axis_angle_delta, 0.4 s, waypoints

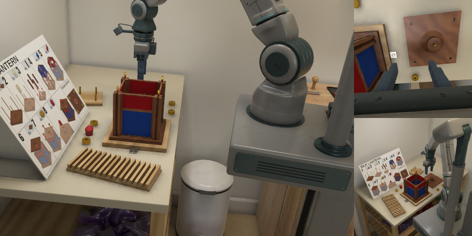R 512 -203 143, 0 0 -100, 15 -99 0, 57. Base. Camera 170 1045 619, 14 -89 -44, -98 -20 8

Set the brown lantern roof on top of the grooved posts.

position: 2.0 -6.0 -7.0; rotation: -0.41 -0.57 0.71 0.7; gripper: 6.4
base: 0.0 0.0 0.0
